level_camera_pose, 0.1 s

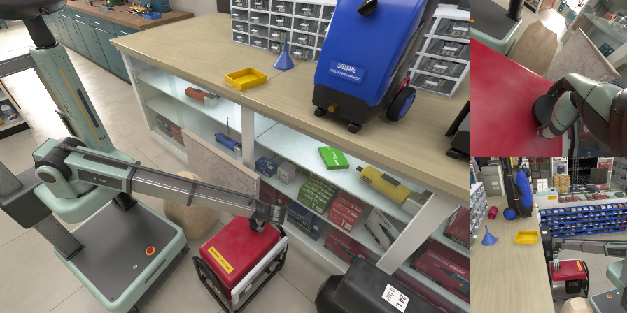R 59 1048 652, 0 100 0, -56 0 83, 65, tips 13 7 124, 24 86 125, 4 89 125, -13 85 122. Camera 1437, -3 67 74, 100 4 0
R515762413500600500444500583065t500500500i500500500m500500500r500500500

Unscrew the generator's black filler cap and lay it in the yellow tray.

R515762413500600500475500597082t500490500i497509500m500509500r500509500
